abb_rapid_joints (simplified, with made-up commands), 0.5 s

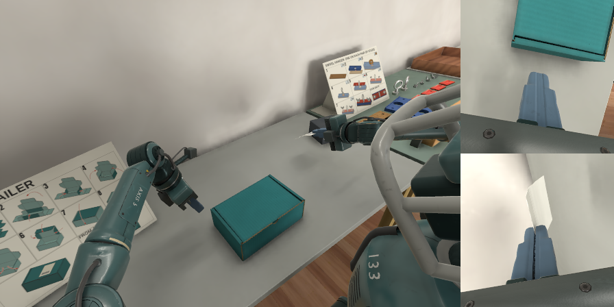R joints 110 80 -105 132 36 -64 -16, 508 -338 167, 89 -13 -44, -44 6 -90, 0. L joints 110 40 -100 80 -54 88 -53, 504 166 155, -12 -37 -92, -99 6 10, 0. Torso joints 254. Base. Camera 83 312 633, 68 -43 -59, -59 -80 -10
T_ROB_R: MoveAbsJ [109.8,80.2,-104.6,131.6,36.1,-63.8,-16.1], v10, fine, tool0;
T_ROB_R: g_MoveTo 0.0;
T_ROB_L: MoveAbsJ [110.3,40.2,-100.2,79.7,-54.2,87.6,-53.1], v10, fine, tool0;
T_ROB_L: g_MoveTo 0.0;
Set_torso [254.1];
Set_base [0.0,0.0,0.0];

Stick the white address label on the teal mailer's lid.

T_ROB_R: MoveAbsJ [112.4,61.0,-103.2,133.3,42.6,-73.9,-6.2], v300, fine, tool0;
T_ROB_L: MoveAbsJ [111.1,40.1,-101.6,79.7,-53.4,87.0,-53.5], v20, fine, tool0;
T_ROB_L: g_MoveTo 0.2;
Set_base [0.1,-0.2,0.0];
